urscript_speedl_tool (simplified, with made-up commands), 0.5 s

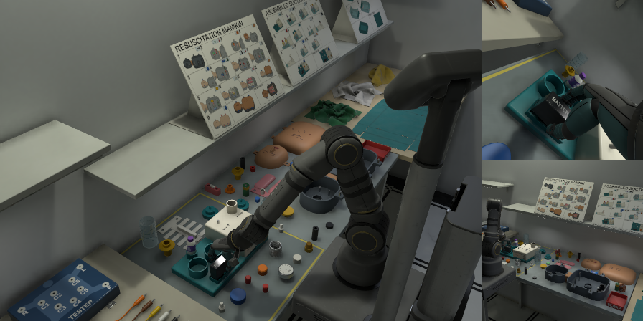R -62 955 893, -1 100 1, -80 -1 60, 36, tips 13 15 104, 20 64 105, 6 63 105. Base. Camera 1018, 0 55 84, 100 0 0

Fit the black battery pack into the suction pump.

speedl(in_tool([-0.001, -0.004, -0.024, 0.00, 0.01, 0.01]), a=5)
rq_move(169)
set_thumb([-0.001, 0.012, 0.000])
set_index([0.000, -0.011, 0.000])
set_middle([0.000, -0.009, 0.000])
set_base([0.000, 0.000, 0.000])
